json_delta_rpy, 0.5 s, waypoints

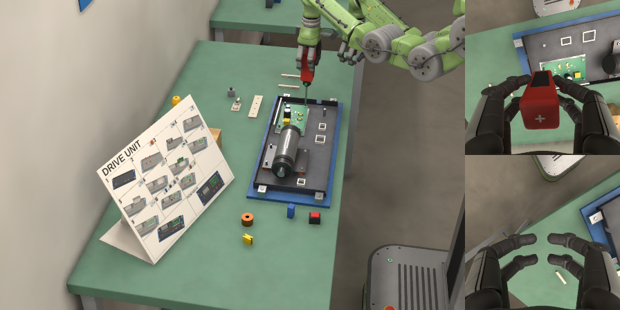R 376 -400 120, 0 0 -100, 52 86 0, 14, tips 19 -15 131, 18 15 131, -18 15 130, -18 -15 131. L 520 -200 206, 0 -2 -100, 22 98 -2, 32, tips 19 22 145, 18 -26 145, -18 -24 146, -18 27 146. Base. Camera 388 1670 1246, 17 -78 -61, -98 -20 -2

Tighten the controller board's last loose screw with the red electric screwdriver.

{"right": {"position": {"x": 1.0, "y": -0.4, "z": -0.6}, "rotation": {"roll": 0.1, "pitch": 0.3, "yaw": 0.4}, "grip": 0.12, "thumb": {"thumb_x": -0.1, "thumb_y": 0.8, "thumb_z": 0.0}, "index": {"index_x": 0.0, "index_y": 0.5, "index_z": 0.3}, "middle": {"middle_x": 0.0, "middle_y": 0.6, "middle_z": 0.6}, "ring": {"ring_x": 0.0, "ring_y": -0.5, "ring_z": 0.6}}, "left": {"position": {"x": 1.4, "y": -0.3, "z": -0.2}, "rotation": {"roll": 0.1, "pitch": 0.5, "yaw": 0.0}, "grip": 0.14, "thumb": {"thumb_x": -0.7, "thumb_y": -32.9, "thumb_z": -16.8}, "index": {"index_x": 0.0, "index_y": 47.9, "index_z": -27.9}, "middle": {"middle_x": 0.0, "middle_y": 47.5, "middle_z": -29.1}, "ring": {"ring_x": 0.0, "ring_y": -48.0, "ring_z": -27.0}}, "base": {"forward": 0.2, "left": -0.1, "turn_left": 0.0}}
